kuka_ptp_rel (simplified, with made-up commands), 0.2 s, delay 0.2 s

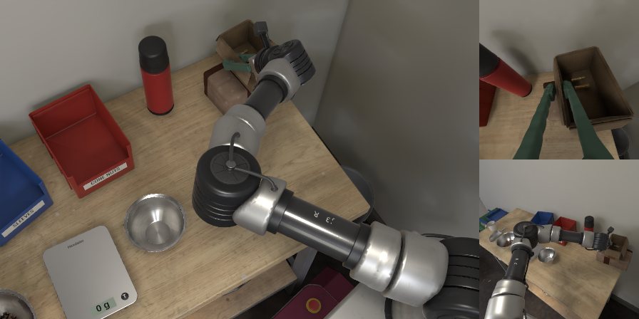R joints -30 86 -78 103 134 65 99, 725 -154 155, 69 -7 -72, -11 -99 -1, 15. Torso joints 338. Camera 120 450 1271, 32 -34 -88, -68 -73 4

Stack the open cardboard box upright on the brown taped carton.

PTP_REL {A1 -0.05, A2 0.02, A3 0.04, A4 0.08, A5 0.03, A6 -0.01, A7 -0.03}
GRIP(39.9)
